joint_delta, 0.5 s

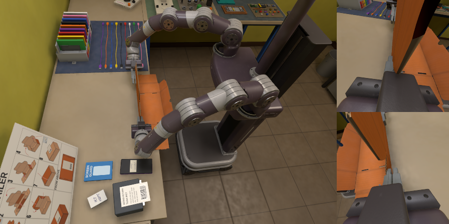R joints 18 76 11 52 -127 -72 40, 556 -169 812, 1 79 -61, 100 -1 0, 6. L joints 13 79 14 53 -113 -76 30, 542 92 809, 1 -92 -40, -100 1 -6, 5. Torso joints 699. Base. Camera 560 641 1709, -16 -54 -83, -99 14 10

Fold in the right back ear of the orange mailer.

R481513529518581454434546 L499496501502497507498497 B500500500
